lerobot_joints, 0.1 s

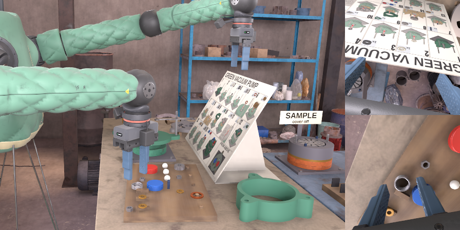R joints -31 92 27 130 88 -86 86, 523 -489 56, -1 0 -100, 71 71 0, 43. L joints 105 7 -90 68 -77 97 -119, 872 -147 298, 0 0 -100, 0 100 0, 110. Torso joints 546. Camera 507 -1324 389, 12 97 -22, 99 -11 3
{"right_j1.pos": -30.7, "right_j2.pos": 91.6, "right_j3.pos": 26.9, "right_j4.pos": 130.1, "right_j5.pos": 88.4, "right_j6.pos": -86.1, "right_j7.pos": 85.8, "right_grip.pos": 40, "left_j1.pos": 105.3, "left_j2.pos": 7.3, "left_j3.pos": -89.7, "left_j4.pos": 67.6, "left_j5.pos": -77.1, "left_j6.pos": 97.5, "left_j7.pos": -118.8, "left_grip.pos": 100, "t1.pos": 545.8}

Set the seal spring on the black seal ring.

{"right_j1.pos": -30.8, "right_j2.pos": 91.1, "right_j3.pos": 26.7, "right_j4.pos": 130.2, "right_j5.pos": 87.7, "right_j6.pos": -85.9, "right_j7.pos": 85.7, "right_grip.pos": 40, "left_j1.pos": 105.3, "left_j2.pos": 7.3, "left_j3.pos": -89.7, "left_j4.pos": 67.6, "left_j5.pos": -77.1, "left_j6.pos": 97.5, "left_j7.pos": -118.8, "left_grip.pos": 100, "t1.pos": 545.8}
